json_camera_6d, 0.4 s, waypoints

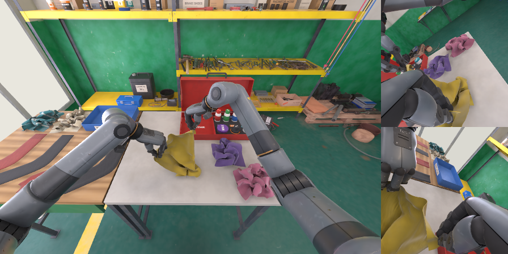R 13 0 638, 0 74 67, -81 -39 43, 0, tips 16 46 123, 24 55 125, 6 48 124, -14 42 56. L -135 114 595, -1 74 67, -96 18 -21, 0, tips 16 -39 125, 24 -52 125, 6 -51 124, -14 -43 56. Base. Head 0 42. Camera 1462, 0 -74 -67
{"right": {"position": [0.013, 0.000, 0.638], "rotation": [-0.581, 0.545, -0.605, -0.814, -0.388, 0.432], "gripper": 0.000, "thumb": [0.016, 0.046, 0.123], "index": [0.024, 0.055, 0.125], "middle": [0.006, 0.048, 0.124], "ring": [-0.014, 0.042, 0.056]}, "left": {"position": [-0.135, 0.114, 0.595], "rotation": [0.280, 0.648, -0.709, -0.960, 0.184, -0.211], "gripper": 0.000, "thumb": [0.016, -0.039, 0.125], "index": [0.024, -0.052, 0.125], "middle": [0.006, -0.051, 0.124], "ring": [-0.014, -0.043, 0.056]}, "base": [0.000, 0.000, 0.000], "head": [0.001, 0.734]}

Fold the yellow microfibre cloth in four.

{"right": {"position": [0.015, -0.003, 0.607], "rotation": [-0.580, 0.544, -0.606, -0.815, -0.386, 0.433], "gripper": 0.000, "thumb": [0.021, 0.069, 0.111], "index": [0.023, 0.041, 0.119], "middle": [0.006, 0.037, 0.118], "ring": [-0.013, 0.042, 0.057]}, "left": {"position": [-0.162, 0.087, 0.576], "rotation": [0.320, 0.635, -0.703, -0.947, 0.208, -0.243], "gripper": 0.000, "thumb": [0.023, -0.080, 0.103], "index": [0.022, -0.029, 0.114], "middle": [0.006, -0.033, 0.114], "ring": [-0.013, -0.042, 0.056]}, "base": [0.000, 0.000, 0.000], "head": [-0.001, 0.734]}
